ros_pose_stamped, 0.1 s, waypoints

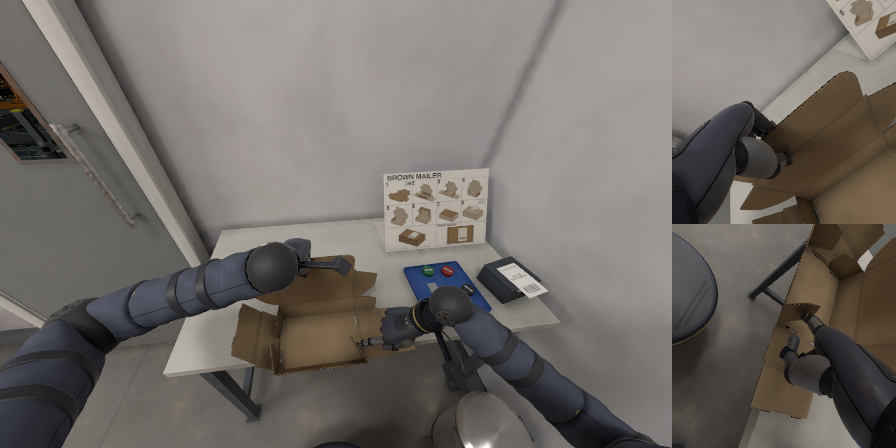R 357 -209 835, 11 -28 -95, 23 94 -26, 0, tips 31 83 87, 24 146 94, 6 40 64, -10 38 59, -22 38 54. L 486 15 997, 14 -2 -99, -98 15 -15, 0, tips 14 -42 124, 17 -54 125, 4 -53 125, -13 -51 121, -27 -51 109. Base. Camera 134 -13 1432, 76 -11 -64, -14 -99 0
right_pose: {position: {x: 0.3573, y: -0.2088, z: 0.8347}, orientation: {x: 0.106, y: 0.982, z: -0.137, w: 0.069}}
right_gripper: {position: 0.0000}
right_thumb: {thumb_x: 0.0314, thumb_y: 0.0833, thumb_z: 0.0869}
right_index: {index_x: 0.0240, index_y: 0.1458, index_z: 0.0937}
right_middle: {middle_x: 0.0055, middle_y: 0.0402, middle_z: 0.0641}
right_ring: {ring_x: -0.0103, ring_y: 0.0380, ring_z: 0.0586}
right_little: {little_x: -0.0216, little_y: 0.0375, little_z: 0.0543}
left_pose: {position: {x: 0.4862, y: 0.0146, z: 0.9970}, orientation: {x: -0.650, y: 0.756, z: -0.057, w: 0.047}}
left_gripper: {position: 0.0000}
left_thumb: {thumb_x: 0.0143, thumb_y: -0.0419, thumb_z: 0.1240}
left_index: {index_x: 0.0174, index_y: -0.0542, index_z: 0.1252}
left_middle: {middle_x: 0.0043, middle_y: -0.0532, middle_z: 0.1246}
left_ring: {ring_x: -0.0126, ring_y: -0.0511, ring_z: 0.1210}
left_little: {little_x: -0.0272, little_y: -0.0505, little_z: 0.1090}
base: {forward: 0.0000, left: 0.0000, turn_left: 0.000}

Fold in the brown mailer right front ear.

right_pose: {position: {x: 0.3498, y: -0.1846, z: 0.8333}, orientation: {x: 0.103, y: 0.979, z: -0.161, w: 0.064}}
right_index: {index_x: 0.0282, index_y: 0.1442, index_z: 0.0965}
right_middle: {middle_x: 0.0055, middle_y: 0.0393, middle_z: 0.0649}
right_ring: {ring_x: -0.0104, ring_y: 0.0380, ring_z: 0.0586}
right_little: {little_x: -0.0212, little_y: 0.0375, little_z: 0.0543}
left_pose: {position: {x: 0.4867, y: 0.0155, z: 0.9913}, orientation: {x: -0.652, y: 0.755, z: -0.051, w: 0.042}}
left_thumb: {thumb_x: 0.0170, thumb_y: -0.0705, thumb_z: 0.1102}
left_index: {index_x: 0.0197, index_y: -0.0357, index_z: 0.1171}
left_middle: {middle_x: 0.0046, middle_y: -0.0480, middle_z: 0.1223}
left_ring: {ring_x: -0.0117, ring_y: -0.0464, ring_z: 0.1189}
left_little: {little_x: -0.0281, little_y: -0.0501, little_z: 0.1088}
base: {forward: 0.0000, left: 0.0001, turn_left: 0.000}
